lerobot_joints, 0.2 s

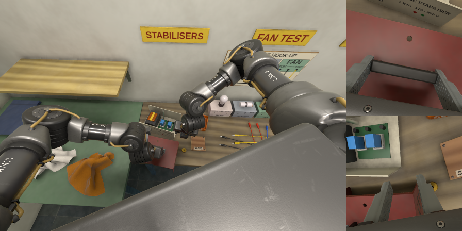R joints 78 28 -121 123 -58 -45 30, 404 -184 133, 29 7 -95, -50 -84 -22, 37. L joints 70 0 -117 107 -58 -50 -24, 381 -26 107, 34 -24 -91, -56 -83 0, 90. Torso joints 908. Base. Head -22 56. Camera 115 -26 792, 51 -20 -83, -37 -93 0
{"right_j1.pos": 78.3, "right_j2.pos": 27.6, "right_j3.pos": -121.4, "right_j4.pos": 122.8, "right_j5.pos": -57.7, "right_j6.pos": -45.0, "right_j7.pos": 30.2, "right_grip.pos": 34, "left_j1.pos": 69.9, "left_j2.pos": -0.1, "left_j3.pos": -117.4, "left_j4.pos": 107.1, "left_j5.pos": -58.4, "left_j6.pos": -50.2, "left_j7.pos": -24.1, "left_grip.pos": 81, "t1.pos": 908.4, "forward.pos": 0.0, "left.pos": 0.0, "turn_left.pos": 0.0, "pan.pos": -21.5, "tilt.pos": 56.5}

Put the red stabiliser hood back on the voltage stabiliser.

{"right_j1.pos": 67.8, "right_j2.pos": 39.9, "right_j3.pos": -121.4, "right_j4.pos": 123.9, "right_j5.pos": -33.5, "right_j6.pos": -49.7, "right_j7.pos": -1.1, "right_grip.pos": 35, "left_j1.pos": 70.2, "left_j2.pos": -0.3, "left_j3.pos": -117.1, "left_j4.pos": 107.5, "left_j5.pos": -59.5, "left_j6.pos": -50.0, "left_j7.pos": -23.0, "left_grip.pos": 72, "t1.pos": 908.7, "forward.pos": 0.0, "left.pos": 0.0, "turn_left.pos": 0.0, "pan.pos": -21.5, "tilt.pos": 56.5}
